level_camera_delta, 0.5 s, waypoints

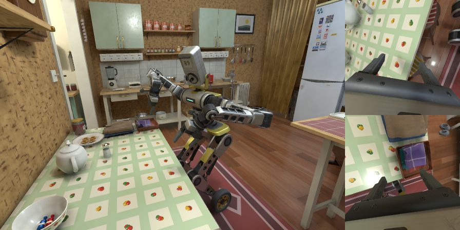R -176 327 1174, -30 92 27, -29 -35 89, 90. L 40 388 739, -58 80 18, 80 50 34, 90. Base. Camera 1268, -1 31 95, 100 4 0

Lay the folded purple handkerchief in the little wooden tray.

done
